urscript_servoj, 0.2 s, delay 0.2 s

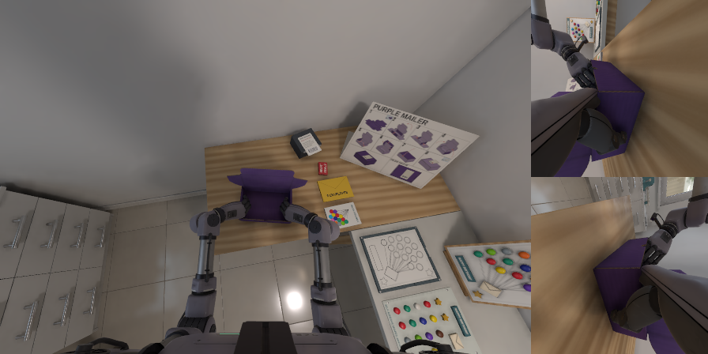R joints -18 -8 108 40 -60 -124, 391 -119 27, 69 2 -72, -4 100 -1, 12, tips 16 40 123, 22 66 125, 5 68 124, -12 65 122, -32 68 109. L joints -14 -5 105 43 -64 -126, 403 118 27, 68 -9 -73, 14 99 1, 8, tips 15 -43 123, 22 -66 124, 5 -66 124, -12 -65 122, -32 -65 109. Torso joints 568. Base. Head 0 69. Camera 216 0 855, 36 0 -93, 0 -100 0
servoj([-0.3106, -0.1389, 1.8814, 0.7000, -1.0421, -2.1596]) # right
rq_move(223) # right
set_thumb([0.016, 0.040, 0.123]) # right
set_index([0.022, 0.066, 0.125]) # right
set_middle([0.005, 0.068, 0.124]) # right
set_ring([-0.012, 0.065, 0.122]) # right
set_little([-0.032, 0.068, 0.109]) # right
servoj([-0.2449, -0.0954, 1.8375, 0.7568, -1.1235, -2.2018]) # left
rq_move(233) # left
set_thumb([0.015, -0.043, 0.123]) # left
set_index([0.022, -0.066, 0.124]) # left
set_middle([0.005, -0.066, 0.124]) # left
set_ring([-0.012, -0.065, 0.122]) # left
set_little([-0.032, -0.065, 0.109]) # left
set_torso([0.568])
set_base([0.000, 0.000, 0.0000])
set_head([0.0010, 1.2000])

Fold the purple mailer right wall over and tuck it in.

servoj([-0.3136, -0.1669, 1.8995, 0.6533, -1.0839, -2.1326]) # right
rq_move(129) # right
set_thumb([0.016, 0.015, 0.124]) # right
set_index([0.023, 0.078, 0.126]) # right
set_middle([0.005, 0.080, 0.125]) # right
set_ring([-0.014, 0.076, 0.122]) # right
set_little([-0.035, 0.078, 0.109]) # right
servoj([-0.2402, -0.1159, 1.8479, 0.7230, -1.1710, -2.1845]) # left
rq_move(135) # left
set_thumb([0.015, -0.016, 0.124]) # left
set_index([0.023, -0.080, 0.126]) # left
set_middle([0.005, -0.079, 0.126]) # left
set_ring([-0.014, -0.077, 0.122]) # left
set_little([-0.034, -0.077, 0.109]) # left
set_base([0.000, 0.000, 0.0001])
set_head([-0.0005, 1.2000])
